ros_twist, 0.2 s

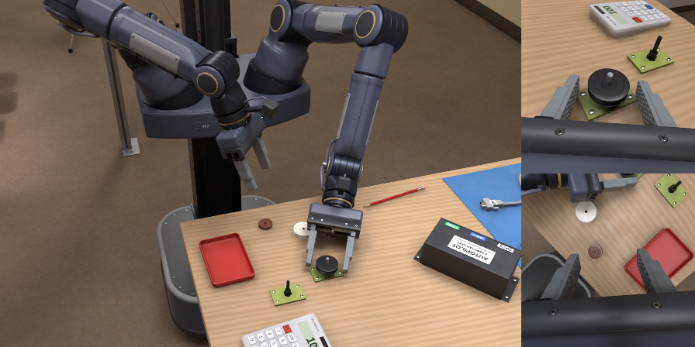R 540 -39 173, 22 28 -93, 78 -62 0, 64. L 680 68 22, 80 -46 -39, -49 -87 2, 64. Camera 1400 -280 867, -76 22 -61, 28 96 0

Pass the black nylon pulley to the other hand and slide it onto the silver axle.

right_twist: {linear: {x: 0.000, y: 0.000, z: 0.000}, angular: {x: 0.00, y: 0.00, z: 0.00}}
right_gripper: {position: 0.064}
left_twist: {linear: {x: -0.006, y: 0.003, z: 0.010}, angular: {x: 0.00, y: 0.00, z: 0.00}}
left_gripper: {position: 0.064}
